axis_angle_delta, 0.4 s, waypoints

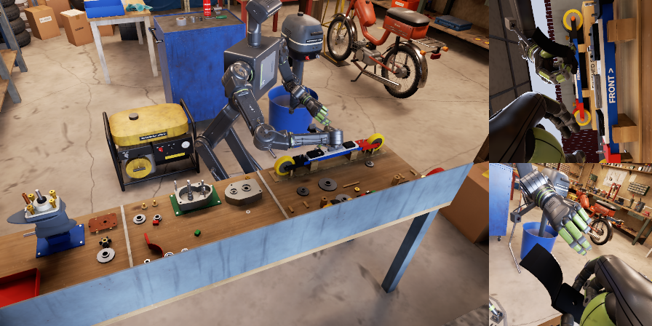R 438 -88 134, -37 24 -90, -5 96 27, 17, tips 16 24 106, 17 68 108, 6 45 63, -10 43 56, -22 42 51. L 421 71 152, 86 17 -49, -32 91 -25, 22, tips 15 -28 125, 24 -65 125, 7 -65 125, -10 -40 66, -21 -39 60. Base. Camera 741 -1438 1089, -36 68 -64, 88 48 1

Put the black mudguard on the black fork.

right position: -3.2 -5.7 -0.7; rotation: -0.10 -0.50 0.86 26.3; gripper: 0.2; thumb: 0.0 0.8 -0.3; index: 0.2 -1.0 -0.4; middle: 0.0 -0.1 0.0; ring: 0.0 0.0 0.0; little: 0.1 0.0 0.0
left position: 1.3 1.4 -3.9; rotation: 0.03 0.92 -0.39 21.7; gripper: 2.3; thumb: 0.0 0.0 0.0; index: 0.0 0.0 0.0; middle: 0.0 0.0 0.0; ring: 0.0 0.0 0.0; little: 0.0 0.0 -0.1
base: 0.0 0.0 0.0
